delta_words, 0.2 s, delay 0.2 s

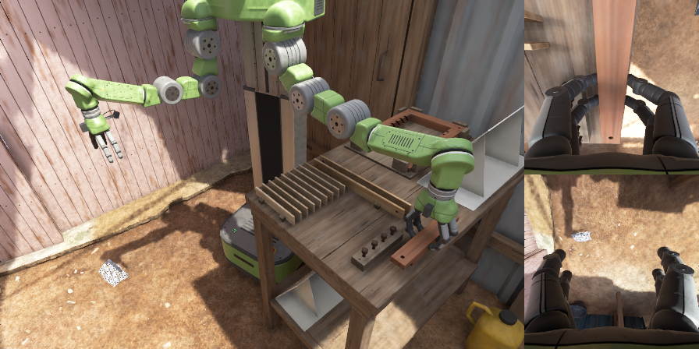R -642 617 1059, 0 100 0, 69 0 -72, 126, tips 18 -74 147, 18 74 147, -18 74 147, -18 -74 147. L 389 670 594, 0 100 0, 60 0 -80, 33, tips 19 25 146, 18 -24 146, -18 -24 146, -18 25 146. Base. Camera 722, -4 59 81, 100 7 0

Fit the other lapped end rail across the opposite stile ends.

R right 0 L left 46 up 53 away 28 tipaway 1 ccw 15 close 15t500471487i500541478m500540479r500460480 B500500500
